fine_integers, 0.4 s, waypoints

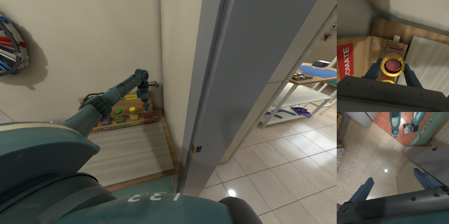R 348 -229 1291, 0 0 -100, 0 100 0, 110. L 561 458 937, -1 1 -100, -74 -68 0, 58. Base. Head 29 40. Camera 104 41 1391, 67 36 -64, 48 -88 0
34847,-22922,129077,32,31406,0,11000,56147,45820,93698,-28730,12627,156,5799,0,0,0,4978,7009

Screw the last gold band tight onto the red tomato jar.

34845,-22926,129078,32,31406,1,11000,56144,45819,92704,-28724,12632,145,4859,4,-3,1,4969,7006
